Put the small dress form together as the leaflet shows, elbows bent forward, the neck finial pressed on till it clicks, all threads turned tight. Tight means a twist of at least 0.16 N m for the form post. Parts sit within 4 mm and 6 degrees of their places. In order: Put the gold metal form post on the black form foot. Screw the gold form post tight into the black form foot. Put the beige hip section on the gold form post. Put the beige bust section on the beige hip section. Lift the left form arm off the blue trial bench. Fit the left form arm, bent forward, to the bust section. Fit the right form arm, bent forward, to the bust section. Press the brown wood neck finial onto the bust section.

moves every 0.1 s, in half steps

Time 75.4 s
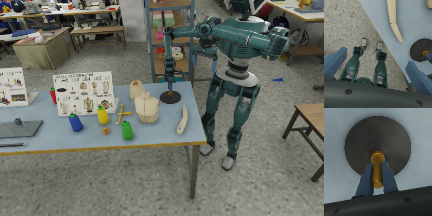C539 R502707556499600500534500406015e505624626 L547629485500600500427500569110e613584450

R500500500500602500500
R500500500500602500500
R502500499500602500500
R502500499500602500500
R502500499500602500500e497496497
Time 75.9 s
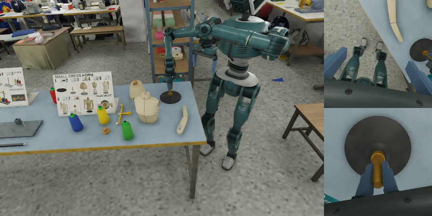C539 R502708556499600500433500425015e506625626 L547629485500600500427500569110e613584450

R500500497500602500500
R500502497500602500500
R500502497500602500500
R500502497500602500500
R500502497500602500500
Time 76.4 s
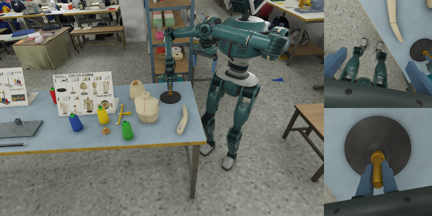C539 R502708556500600501400500504015e506625626 L547629485500600500427500569110e613584450

R499502498500602500500
R499502498500602500500
R497502497500600500500
R497502497500602500500
R497502497500602500500
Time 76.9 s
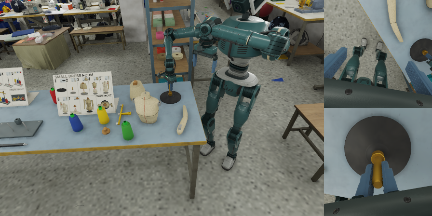C539 R503708556500600500456500590015e506627627 L548629485499600500427500569110e613584450

R497502497500602500500
R497502497500602500500
R497502497500602500500
R497502500500602500500e498494501
R497502500500602500500
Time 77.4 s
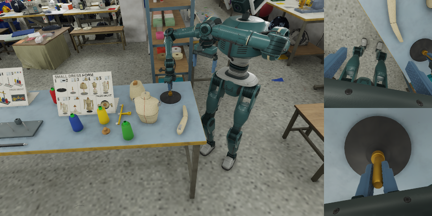C539 R502708556500600500549500587015e506627627 L548629485499600500427500569110e613584450

R497502500500604500500
R499502498500604500500
R499502498500598500500
R499502498500560500500
R499502498500522500500
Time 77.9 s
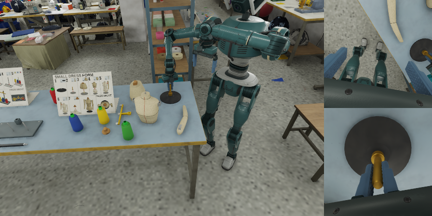C539 R502708556500600500595500530016e507628627 L548629485500600500427500569110e613584450

hold
hold
R499502498500502500518
hold
hold
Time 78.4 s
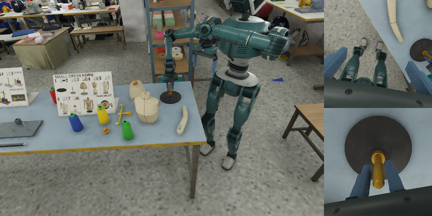C539 R502708556500600500596500529028e507628627 L547629485500600500427500569110e613584450

hold
hold
hold
R500484500
R501464502
R500436503
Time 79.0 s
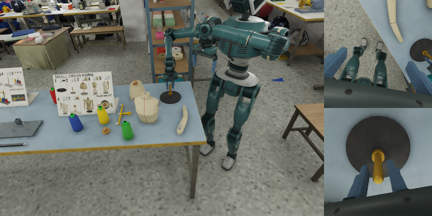C539 R502705556500600500596500529033e507626628 L547629485500600500427500569110e613584450

R491418505500502500506
R461424512500506500500
R429442521500512500507
R408460525499514498500
R400470524499516498505
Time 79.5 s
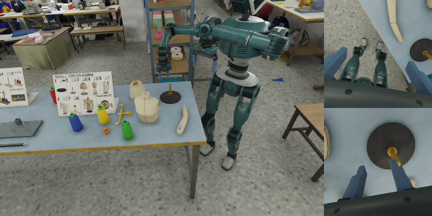C539 R488686560500600499598500521045e508618632 L547629485500600500427500569110e613584450

R399478522500516500500
R399482520501516502504
R396484517501518502500
R395484515500520500500
R394486511500520500500
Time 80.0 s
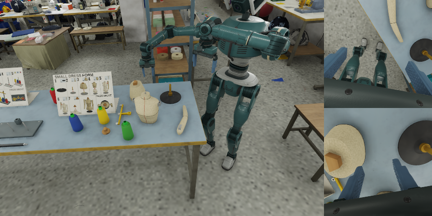C539 R460681565501600499600499504054e505621626 L547629485499600500427500569110e613584450

R395488505501520502500
R397490498500522503500
R407494492500522503503
R444510492503514503500
R481524495503506503500
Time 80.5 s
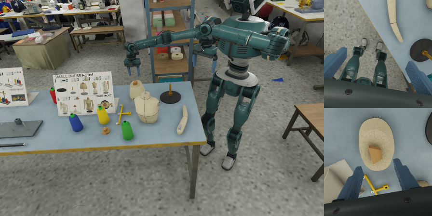C539 R436680565501600500599499486057e498625607 L547629485500600500427500569110e613584450

R497518500
hold
hold
hold
hold
hold
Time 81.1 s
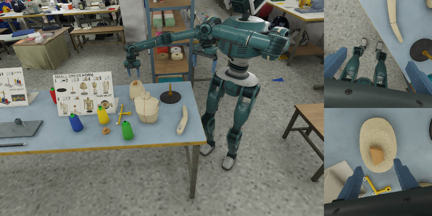C539 R435682565500600500599500485057e498626607 L547629485500600500427500569110e613584450

R500526500500502500491
R500550503500502500488
R500556503
R500550500
R500542500
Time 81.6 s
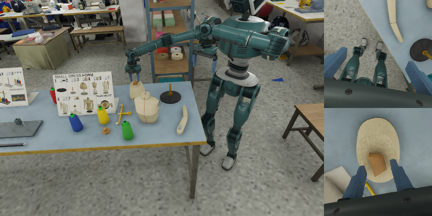C539 R435693566500600500599500484045e499630605 L547629485500600500427500569110e613584450

R500532500
R500516500
R500504500
hold
hold
R500500500501500502460
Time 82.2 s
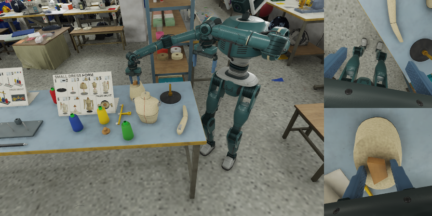C539 R435698566500600500599500484045e499632604 L547629485500600500427500569110e613584450

R500500500501500502460
R500500500500500500460
hold
hold
hold
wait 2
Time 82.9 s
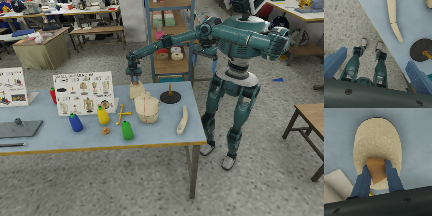C539 R435698566500600501599501484026e499632604 L547629485500600500427500569110e613584450

R500484500
R504466499500498500500
R522446495500480500500
R543434492500458500500
R563432488500444500500e509466558
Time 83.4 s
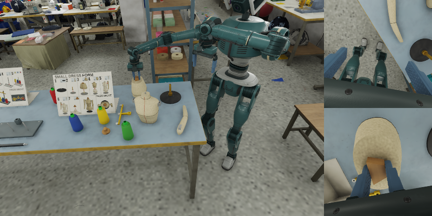C539 R442685564499600501600501506026e500628611 L547629485500600500427500569110e613584450

R577434485500436500500
R582436486499432498500
R586440488500430497500
R591444487502430499500
R592446485500432500500
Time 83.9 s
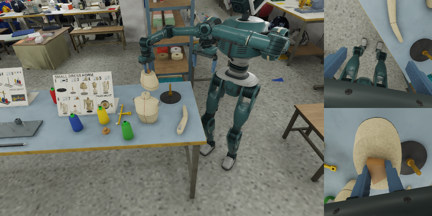C539 R465669560499600501576500565026e503620624 L547629485500600500427500569110e613584450

R593452487500432500500
R598456489500432497500
R602464488500432497500
R603472489500432500500
R599486493500434500500
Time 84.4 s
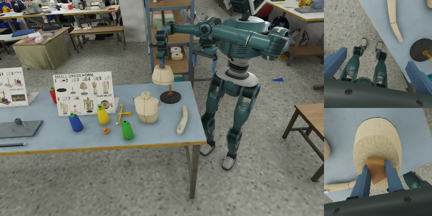C539 R489660557499600500527500596026e506615630 L547629485500600500427500569110e613584450

R590498495500440497500
R557512496500460497500
R522522498500482500500
R504516499
hold
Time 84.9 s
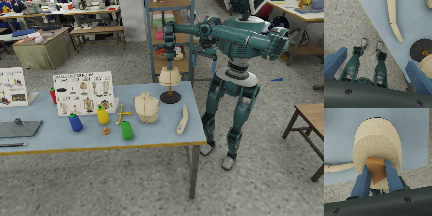C539 R502663556499600500496500600026e507615632 L547629485500600500427500569110e613584450

hold
R500504497
R499510496
R500512497
R502512499
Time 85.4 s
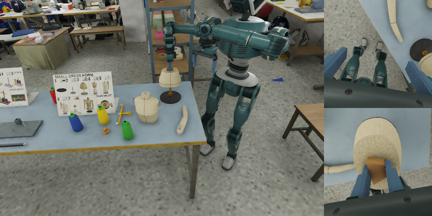C539 R502665556499600500496500600026e507616631 L547629485500600500427500569110e613584450

R502510499
R500508500
R500508500
R501510502
hold
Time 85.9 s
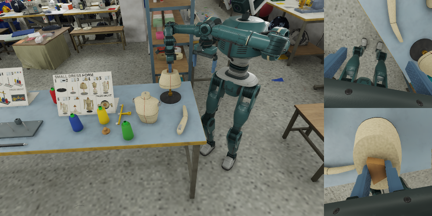C539 R502668556499600499496500600026e507616631 L547629485500600500427500569110e613584450

hold
hold
R501520502
R501540502
R500546500
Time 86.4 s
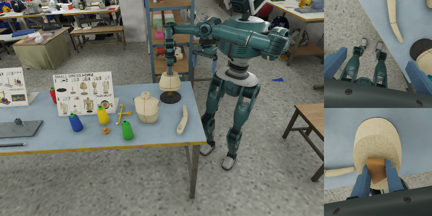C539 R502674556499600499496501600026e507617632 L547629485500600500427500569110e613584450

R500544500
R501536502
R501526502
R503514500
hold
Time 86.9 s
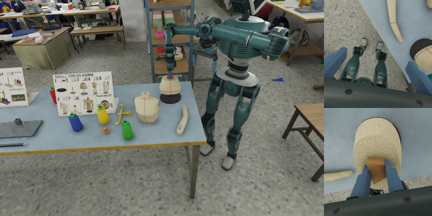C539 R502681556499600500496500600026e507619631 L548629485499600500427500569110e613584450

hold
R501508502502500499518
hold
hold
hold
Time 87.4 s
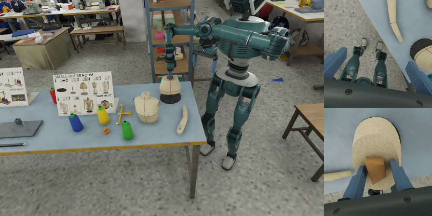C539 R503682556500600500496500600045e507619631 L548629485500600500427500569110e613584450

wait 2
R499488498
R498472494
R485458476500504500500
R470452452500506500509e475514455
R456458432500508500500
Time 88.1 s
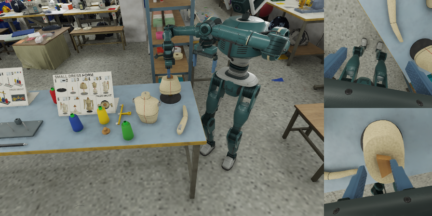C539 R499673550500600500498500600049e504620626 L548629485499600500427500569110e613584450

R449466420500510500514
R445472416500512500500
R444472414498512501508
R446472414498512501500
R446474414498512501508
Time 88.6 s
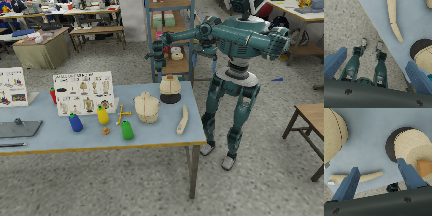C539 R484665527500600500509500600070e497626600 L547629485500600500427500569110e613584450

R445474413498512501500
R444474414498512501504
R444476414500512503500
R445476416500512503500
R449478420498510501500
